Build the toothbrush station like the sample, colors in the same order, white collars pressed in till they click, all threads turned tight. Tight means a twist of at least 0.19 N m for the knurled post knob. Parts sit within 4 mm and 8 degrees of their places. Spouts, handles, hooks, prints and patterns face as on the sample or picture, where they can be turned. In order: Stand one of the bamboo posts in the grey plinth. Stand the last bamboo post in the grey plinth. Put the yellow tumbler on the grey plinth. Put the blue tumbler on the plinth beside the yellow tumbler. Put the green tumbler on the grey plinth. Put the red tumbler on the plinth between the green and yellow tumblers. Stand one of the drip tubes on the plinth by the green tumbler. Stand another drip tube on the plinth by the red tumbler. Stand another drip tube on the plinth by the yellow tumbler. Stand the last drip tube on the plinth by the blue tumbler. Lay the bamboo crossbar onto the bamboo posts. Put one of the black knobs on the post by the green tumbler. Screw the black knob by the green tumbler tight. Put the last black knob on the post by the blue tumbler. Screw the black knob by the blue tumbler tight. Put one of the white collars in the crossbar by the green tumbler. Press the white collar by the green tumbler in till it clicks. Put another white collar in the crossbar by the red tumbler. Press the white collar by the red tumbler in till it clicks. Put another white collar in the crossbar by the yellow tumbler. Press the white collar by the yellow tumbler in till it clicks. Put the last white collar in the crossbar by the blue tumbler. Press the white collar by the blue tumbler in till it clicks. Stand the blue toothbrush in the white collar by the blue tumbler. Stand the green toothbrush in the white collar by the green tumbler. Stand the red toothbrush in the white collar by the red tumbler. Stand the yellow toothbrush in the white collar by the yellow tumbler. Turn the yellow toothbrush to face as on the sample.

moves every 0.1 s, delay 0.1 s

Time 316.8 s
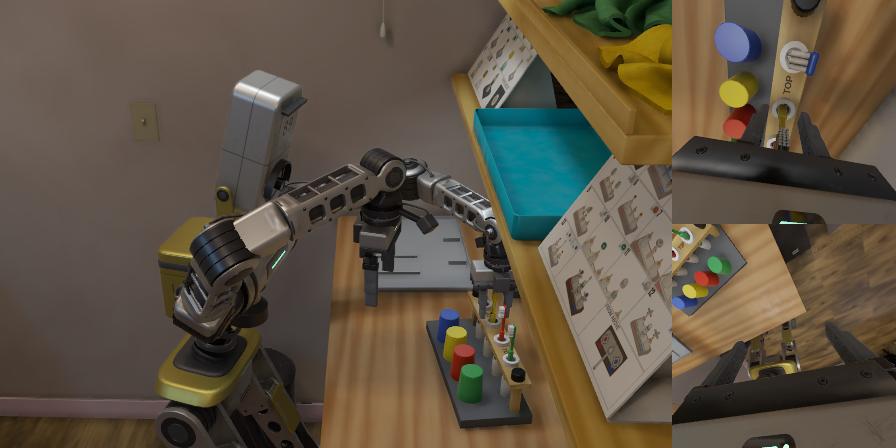C527 R518681538500600500471500404110e458644503 L586745608500600500600500508039e543687666

L500501500501499500500
hold
hold
L500501501500500501496
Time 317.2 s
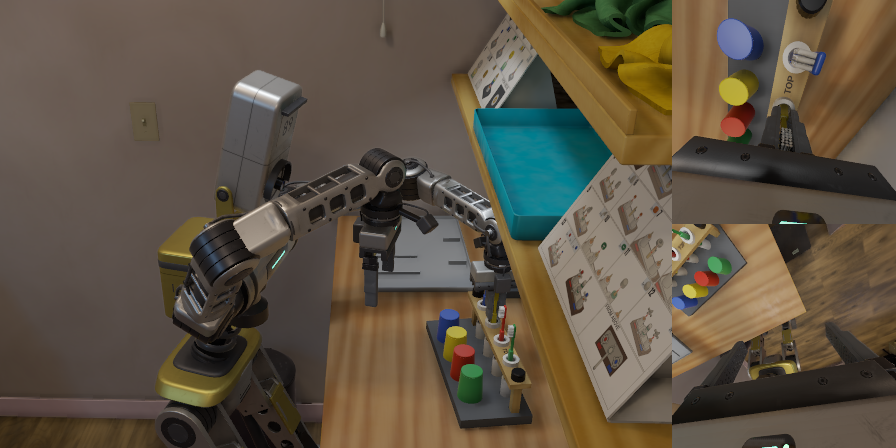C527 R518681538500600500471500404110e458644503 L586745608500600501600500509012e543686666

hold
L500501500
hold
hold
L500501500500493500500
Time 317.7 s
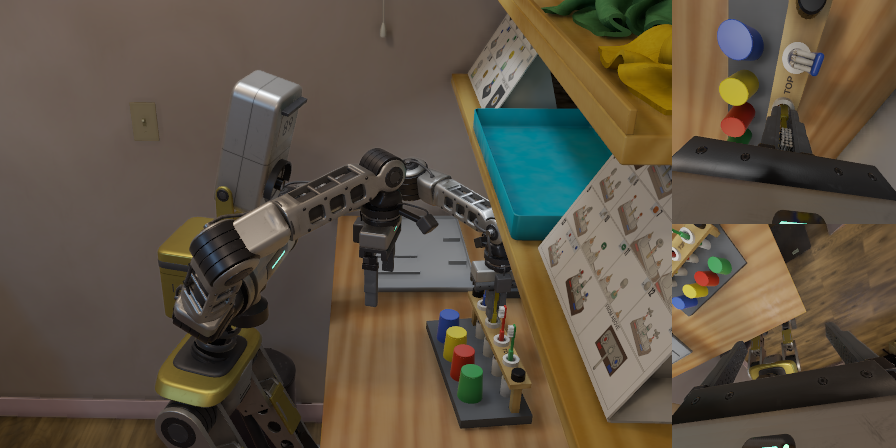C527 R518681538500600500471500404110e458644503 L586745608500600501600500509012e543687666

L500501500500484500500
L500501500501471500500
L500501500501458500500
L500501500501449500500e498494499
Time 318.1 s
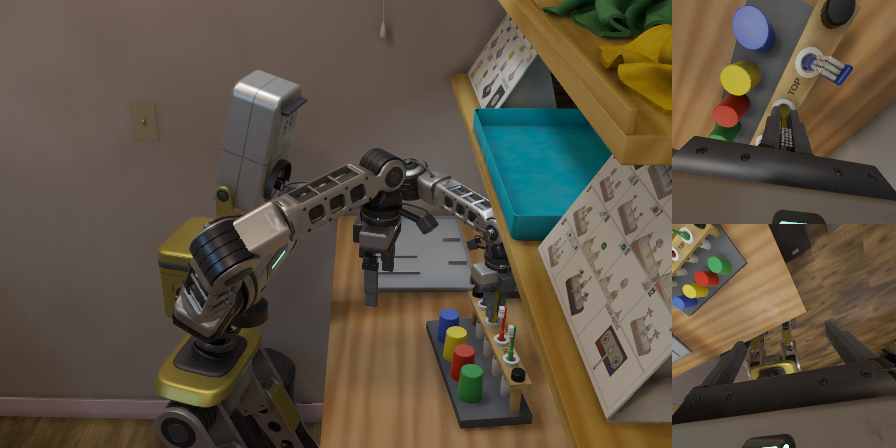C527 R518681538500600500471500404110e458644503 L586745608499600501588500547012e543686665

L500501501500446500500
L500501501501446500500
L500501500501448500500
L499501500501456500500
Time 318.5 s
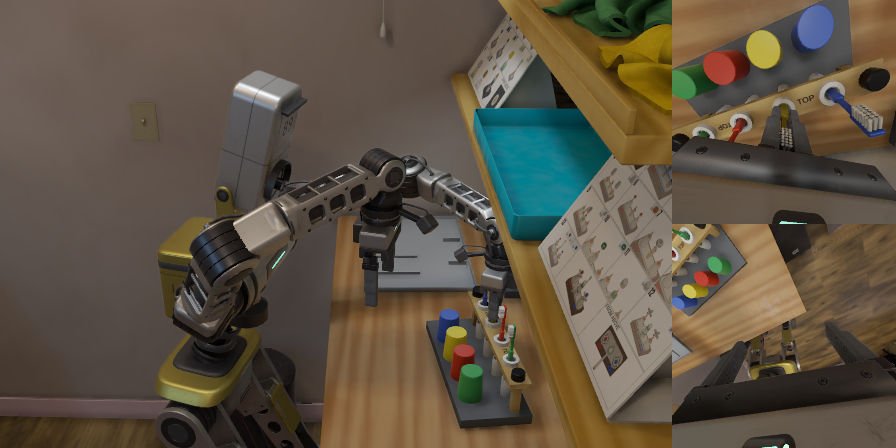C527 R518681538500600500471500404110e458644503 L586745608499600501529499596012e543684665

L499501500500465500500
L500501500500477500500
L500501500500487500500
hold
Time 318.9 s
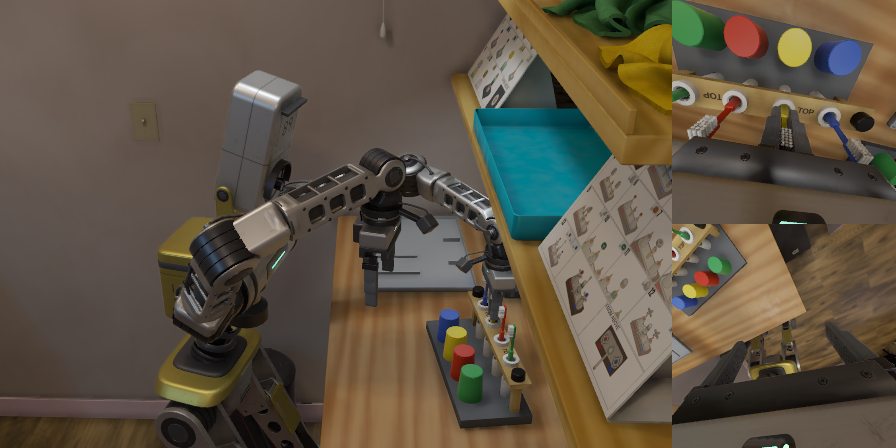C527 R518681538500600500471500404110e458644503 L586745608499600501492499600012e543684665

hold
hold
L501501500500500500515
hold
hold
